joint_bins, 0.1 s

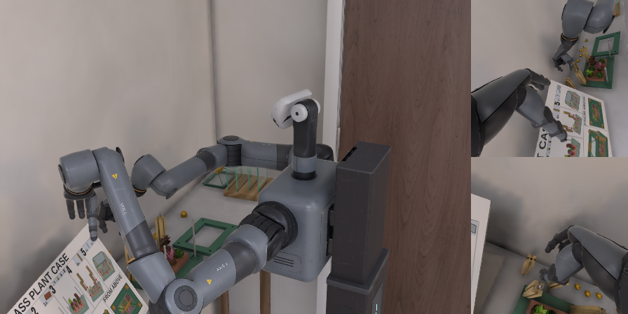R joints 89 19 -69 92 53 -84 94, 560 198 183, -1 20 -98, 100 1 -1, 22, tips 17 19 123, 26 73 125, 6 43 75, -13 40 67. L joints 16 81 32 110 108 -100 -9, 450 400 333, 1 -1 -100, -76 64 -1, 96, tips 17 13 122, 29 -106 123, 6 -107 125, -18 -107 121. Torso joints 572. Camera -451 1290 1015, 44 -81 -39, -88 -47 -3

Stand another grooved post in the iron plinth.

127 123 125 121 126 132 127 59 128 128 128 128 128 128 128 128 128 128 128 128 128 128 128 128 128 128 128 255 128 128 128 128 128 128 128 128 128 128 128 128 128
